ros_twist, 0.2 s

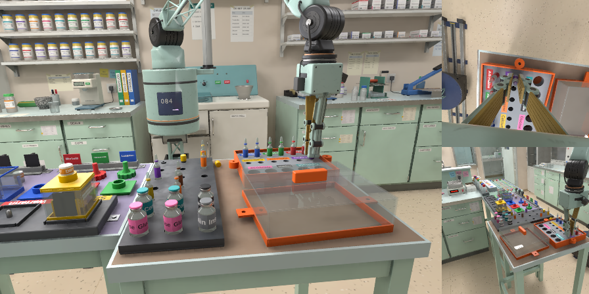R 824 467 62, -1 -1 -100, 100 -1 -1, 15. Base. Camera 1572 137 306, -96 8 -29, 9 100 -3

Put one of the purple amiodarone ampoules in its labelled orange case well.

twist: {linear: {x: 0.001, y: 0.001, z: -0.022}, angular: {x: 0.00, y: 0.00, z: 0.00}}
gripper: {position: 0.011}
cmd_vel: {linear: {x: 0.000, y: 0.000}, angular: {z: 0.00}}
